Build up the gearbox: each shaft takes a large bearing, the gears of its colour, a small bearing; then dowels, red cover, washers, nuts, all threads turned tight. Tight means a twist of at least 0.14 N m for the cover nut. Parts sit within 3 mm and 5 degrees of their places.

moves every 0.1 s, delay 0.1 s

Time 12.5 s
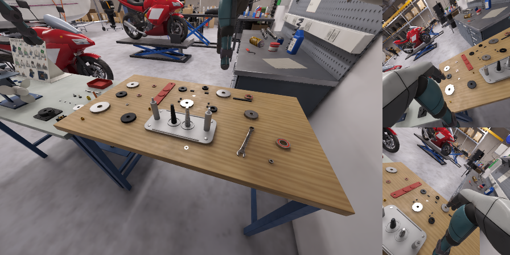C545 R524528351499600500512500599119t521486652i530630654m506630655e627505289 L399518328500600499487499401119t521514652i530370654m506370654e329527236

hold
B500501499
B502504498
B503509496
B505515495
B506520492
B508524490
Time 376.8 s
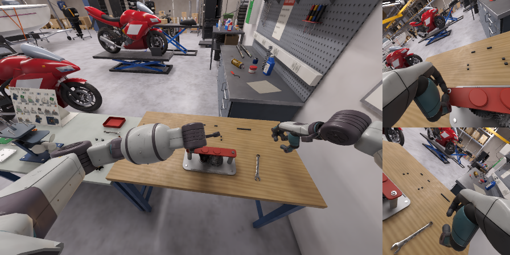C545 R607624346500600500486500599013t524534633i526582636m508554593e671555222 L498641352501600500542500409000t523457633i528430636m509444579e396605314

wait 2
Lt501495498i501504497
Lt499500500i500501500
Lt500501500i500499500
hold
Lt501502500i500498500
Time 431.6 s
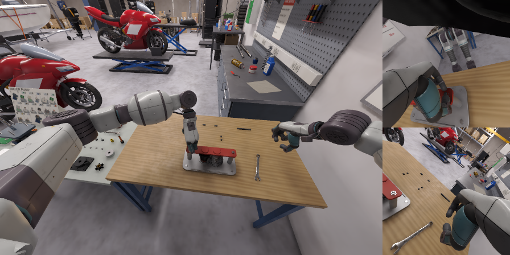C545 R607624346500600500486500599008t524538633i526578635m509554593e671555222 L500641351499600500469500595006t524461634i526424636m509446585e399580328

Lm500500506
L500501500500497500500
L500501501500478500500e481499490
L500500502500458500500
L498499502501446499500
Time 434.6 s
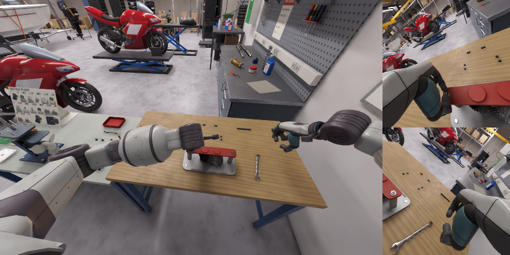C545 R607624346500600500486500599008t524538633i526578635m509554593e671555222 L498641352500600500531500405001t524458634i527428636m509446592e394607311

Li500506499
Lt500497498i500502498
Li501502498m500500498
L500500499500502500500t501494499i501503498m500500496
L501500500500518500500e481486497
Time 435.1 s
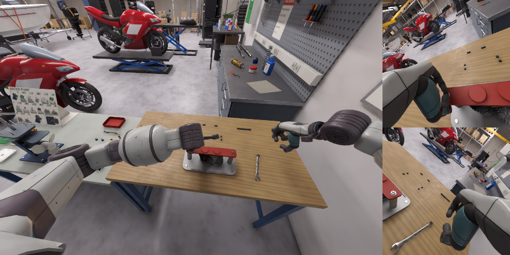C545 R607624345500600500486500599008t524538633i526578635m509554593e671555222 L498641352500600500531500405000t524459633i528431635m509446591e394607311

L501500501500538501500t501494498i501505498m500500496
L501501502500553500500m500500496e447463486
L500501501499557500500t501493497i500506497m500500496
L500501501499555499500
L500500501499551498500t501492497i501507497m500499497e466466488
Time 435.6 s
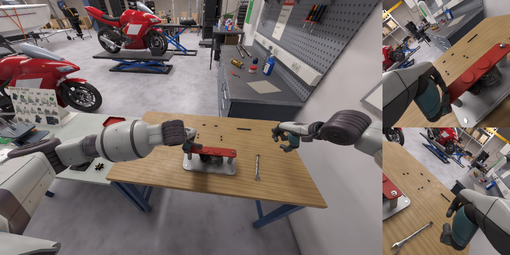C545 R607624345500600500486500599008t524538633i526578635m509554593e672555222 L499641352497600500460499408000t524458634i527430635m509446585e378595307

L500500500499547498500
L500500500499543498500t502491496i502508496m500499497
L500500501499540498500
L500500500499539499500m500500497e500480509
L501500500500539499500e506480514
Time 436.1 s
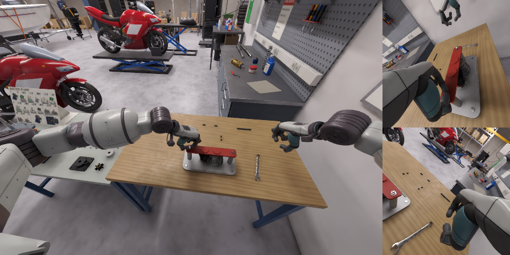C545 R607624345500600500486500599008t524538633i526578635m509554593e671555222 L499641352499600500408499462000t524458634i528430636m509444581e368581306

L501500500499539500500
L500500500499541500500
L500500500499543500500
L500501499499546500500
L500501499499550501500e539503528
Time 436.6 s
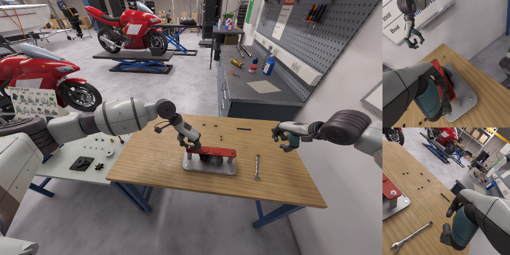C545 R607624345500600500486500599008t524538633i526578635m509554593e671555222 L500641352500600501405499531000t524458634i528430636m509445579e374577314

L500501499499555501500
L500500499499557501500e550497532
L500500499499552501500
L500500499500533502500
L500500500500514502500
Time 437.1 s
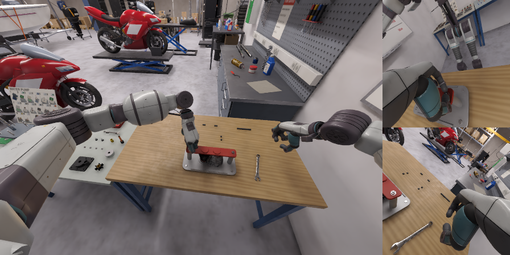C545 R607624345500600500486500599008t524538633i526578635m509554593e671555222 L500641351501600500464501593000t524458634i528430636m509445579e394578327

hold
hold
Li501508496
Lt501496498i500504498
Lt500501500i500501500
Li500499500
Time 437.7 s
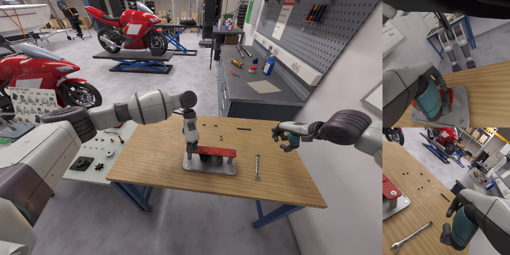C545 R607624345500600500486500599008t524538633i526578635m509554593e671555222 L500641351499600500469500595000t524458634i528430636m509445579e399577329

Lt500501500
Lt500502500i500498500
Lt500502500i500498500
Lt500504500i500495500m500500501
Lt500502500i499495500m500501506
Lt500500499m500500507
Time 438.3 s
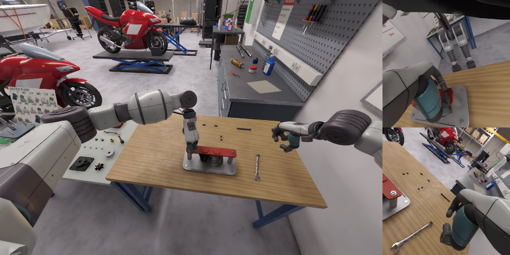C545 R607624345500600500486500599008t524538633i526578635m509554593e671555222 L500641351499600500469500595006t524461634i528426636m509445580e399577329

Lt500499500i499498500m500500507
L500500500500486500500t500499500m500500507
L500500501500465500500m499501506e469501483
L499501502501449499500
L498500502501444499500m500500502e450498470
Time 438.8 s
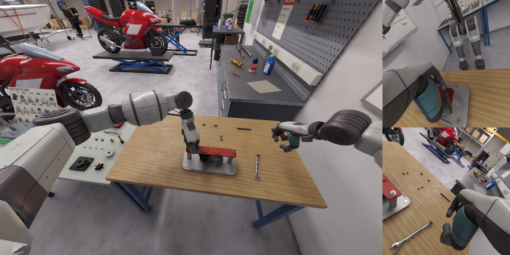C545 R607624345500600500486500599008t524538633i526578635m509554593e671555222 L500641351498600500443499582006t524461633i527423636m508446591e393578326

L498500501501446498500
L499499501501450498500
L500499500501453498500
L500499500501457498500
L499500500501460498500
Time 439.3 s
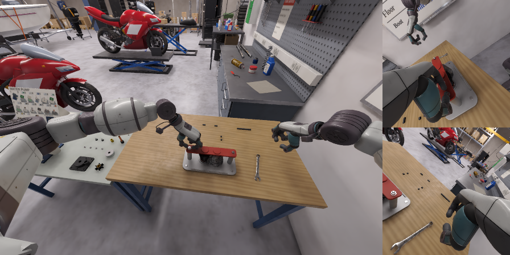C545 R607624346500600500486500599008t524538633i526578635m509554593e671555222 L499641352497600500400497509006t524461633i527423636m509446592e374576314

L499500500501462498500
L499500500501462498500
L499500500501462499500
L499501499501461500500
L500500499502458500500
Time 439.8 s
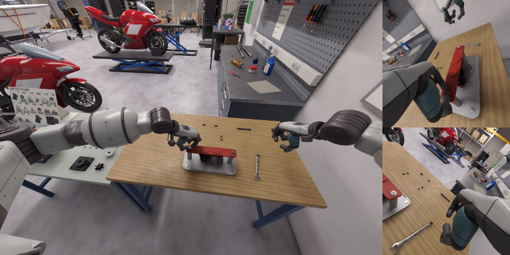C545 R607624346500600500486500599008t524538633i526578635m509554593e672555222 L499641352499600499416498446006t524461633i527423636m509446592e367579307

L500500499502455500500
L500500499502450500500
L499500500501446500500
L500500499501443501500e551537518
L500500499501443502500
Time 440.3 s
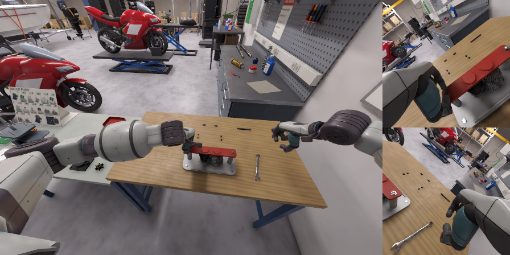C545 R607624346500600500486500599008t524538633i526578635m509554593e672555223 L498642352501600498493498400006t524461633i527423636m509446592e381597309

L501499499502458502500
L501501498501479503500
hold
hold
hold
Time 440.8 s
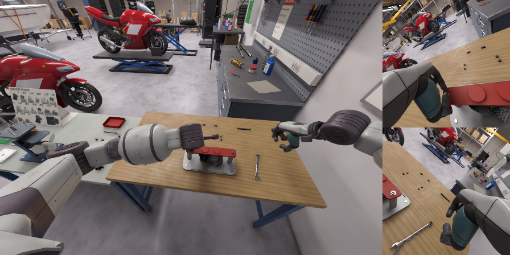C545 R607624346500600500486500599008t524538633i526578635m509554593e671555223 L498642352500600500531500405006t524461633i527423636m509446592e393605312

Lt500497500i500503500
L501500500500500500500t500495500i500505500
Li500505500
Lt500501500i500506500
Li501505500
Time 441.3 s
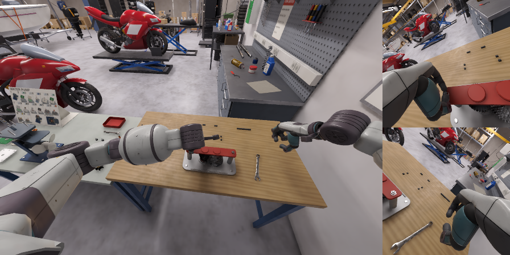C545 R607624346500600500486500599008t524538633i526578635m509554593e671555223 L498642352499600500531500405000t524457634i527428636m509446592e394605313

L500500501t500500499i500501499
Lt501496498i501503497m500500499
Lm500500497
L500500500500507500500m500500496
L500500501500526500500t500495499i500504499m500500496e470480495
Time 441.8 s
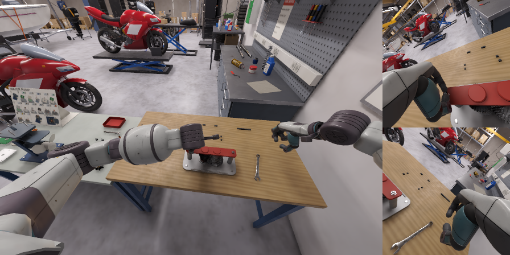C545 R607624346500600500486500599008t524538633i526578635m509554593e671555223 L498641352499600500530500405000t524458633i527430635m509446590e394605313

L500500502500545500500t501495498m500500496
L500500502500555500500t501494497i501505498m500500496e445461483
L500500501499556499500
L500500501499553499500t501492497m500500497
L500500501499550498500t501491496i501506497m500499497e470468490
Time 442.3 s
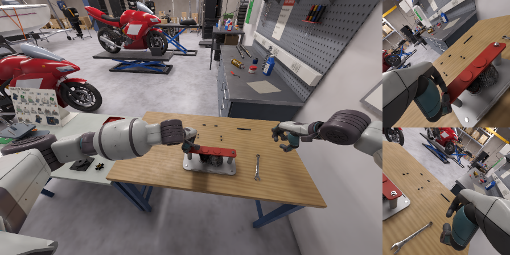C545 R607624346500600500486500599008t524538633i526578635m509554593e672555223 L499642353497600500454499411000t524458633i527430635m509446585e376591308

L500500501499545498500
L500500501499541498500t501491496i501508497m500499497
L500500501499538499500
L500500501499538499500e503478512
L500500501499538499500
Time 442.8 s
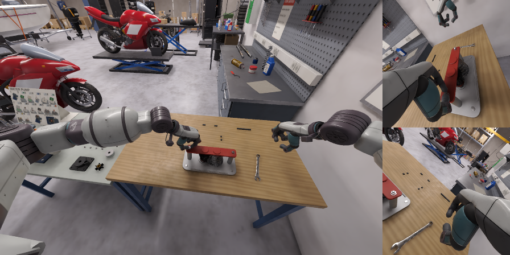C545 R607624346500600500486500599008t524538633i526578635m509554593e671555223 L499641352499600501406499466000t524458634i527430636m509444580e368578307

L500500501499538500500
L500501500499540500500
L500501500499543501500t501490495m500500499
L500501500499547501500
L501501500499551501500
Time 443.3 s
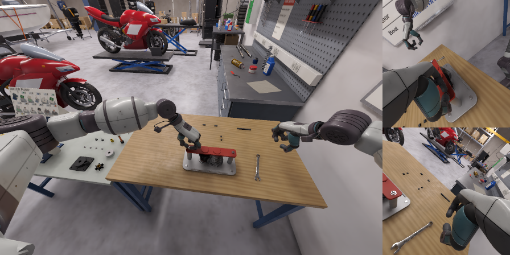C545 R607624345500600500486500599008t524538633i526578635m509554593e671555222 L500641352500600501409499542000t524457634i527430636m509444579e378576317

L500501499499555501500
L500501499499557501500
L500501499499550502500e546497526
L500501500500529502500
L500501500500511502500
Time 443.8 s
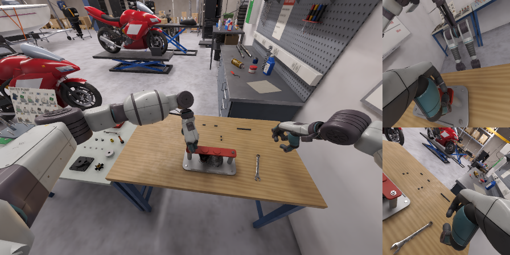C545 R607624345500600500486500599008t524538633i526578635m509554593e671555222 L499641351501600500466500594000t524457634i527430636m509444579e395578327

L500501500
hold
Lt501492496i501507496
Lt501497499i501503499
Lt500501500i500500501
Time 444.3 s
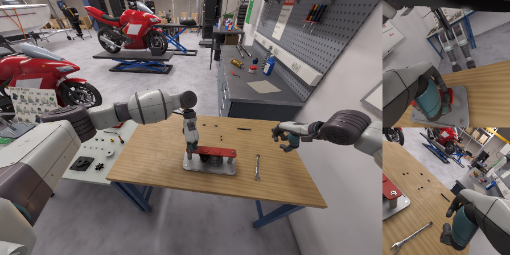C545 R607624346500600500486500599008t524538633i526578635m509554593e671555222 L500641351499600500470500595000t524457634i527430636m509444579e399577329

Li500499500
Lt500501500
Lt500502500i500498500
Lt500503500i499497500
Lt500504500i499493500m500501503
Lt500502500m500501507
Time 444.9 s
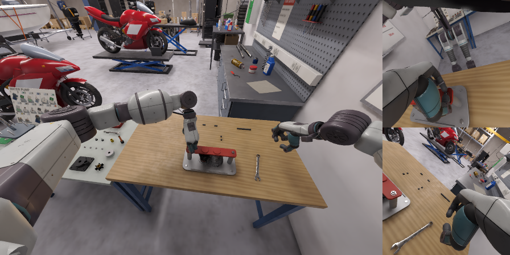C545 R607624346500600500486500599008t524538633i526578635m509554593e671555222 L500641351499600500470500595003t524460634i527428636m509444579e399577329

Lt500500499i500497500m500502509
L500500500500498500500i500500499m500500509
L500500501500482500500t500499500
L500500501500461500500m500499504e466502481
L498500501500447499500
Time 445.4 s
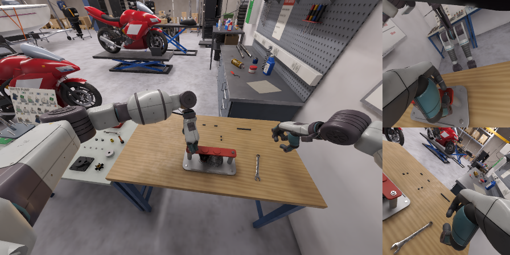C545 R607624346500600500486500599008t524538633i526578635m509554593e671555222 L500641351499600500462499593006t524461633i526423635m509446591e397577328

L498499501501444498500e450498469
L498500501501447498500
L500499501501451498500
L500500501501454498500
L500499501501458498500
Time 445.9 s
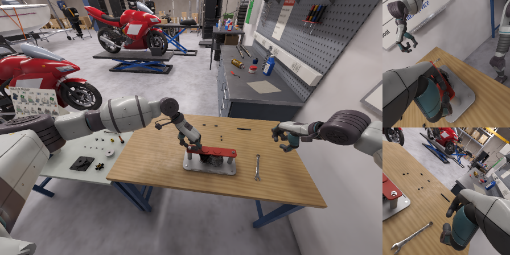C545 R607624346500600500486500599008t524538633i526578635m509554593e672555223 L500642352498600500404498529006t524461633i526423635m509445593e377576316

L499500500501460498500
L499500500501462498500
L499500499501462499500
L500500499501462499500
L500500499502461499500
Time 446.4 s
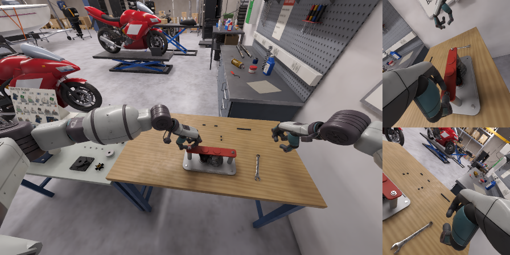C545 R607624346500600500486500599008t524538633i526578635m509554593e672555223 L499642353499600499408498461006t524461633i526423635m509445593e368577308

L500500500502457500500
L500500500501454500500
L500500499501449500500
L500500499501446501500
L500500499502443501500e552538520
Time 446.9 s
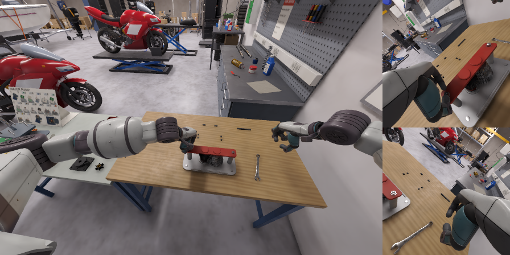C545 R607624346500600500486500599008t524538633i526578635m509554593e672555223 L498642352500600498460499408006t524461633i526423635m509445593e373590307

L501500499501445502500
L501499499501462502500
L501499499501483502500
hold
L499500499
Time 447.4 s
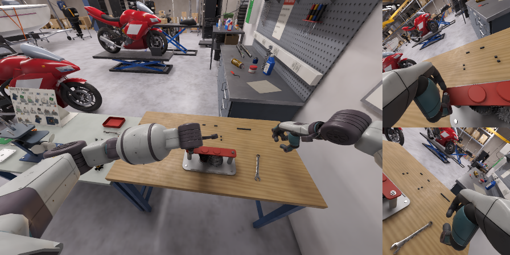C545 R607624345500600500486500599008t524538633i526578635m509554593e671555222 L498641352501600500530499405006t524461633i526423635m509445593e392604312

hold
L501500500500500501500t500497500i500503500
Lt500495500i500505500
hold
Lt500501500i500505500
